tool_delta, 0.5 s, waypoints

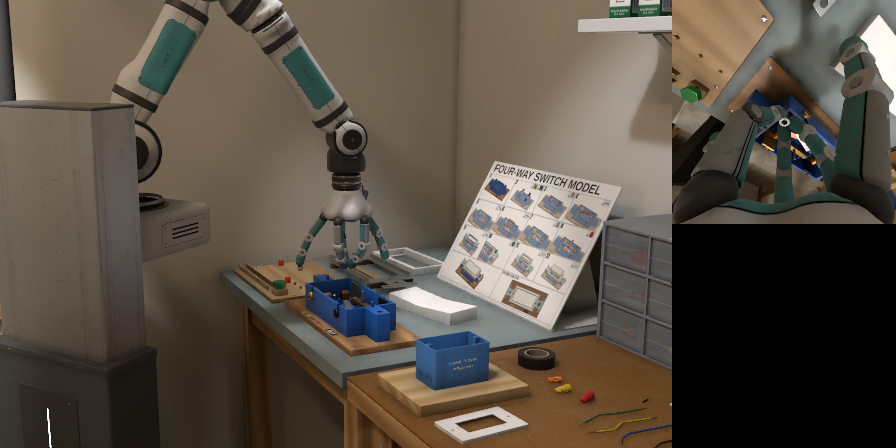R 19 432 1723, 0 100 0, 25 0 -97, 8, tips 0 -12 146, 91 -29 144, 7 10 146, -7 10 147, -90 -29 144. Base. Camera 521, 0 20 98, 100 1 0

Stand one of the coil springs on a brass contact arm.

R503602504500499494492t500508495i499501500m496494496r504494496l501500500 B500500500
